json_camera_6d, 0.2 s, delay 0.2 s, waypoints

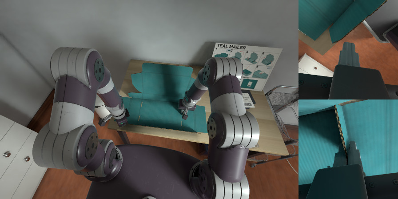R 223 70 865, 3 40 92, 99 11 -8, 7. L -147 136 744, 1 55 83, 46 74 -50, 0. Base. Camera 1534, 0 -55 -83
{"right": {"position": [0.223, 0.070, 0.865], "rotation": [0.131, -0.910, 0.393, 0.991, 0.110, -0.076], "gripper": 0.007}, "left": {"position": [-0.147, 0.136, 0.744], "rotation": [0.890, -0.382, 0.248, 0.455, 0.740, -0.495], "gripper": 0.000}, "base": [0.000, 0.000, 0.000]}

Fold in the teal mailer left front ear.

{"right": {"position": [0.223, 0.073, 0.872], "rotation": [0.131, -0.904, 0.406, 0.991, 0.109, -0.077], "gripper": 0.000}, "left": {"position": [-0.150, 0.158, 0.772], "rotation": [0.863, -0.418, 0.284, 0.506, 0.717, -0.480], "gripper": 0.000}, "base": [0.000, 0.001, 0.000]}
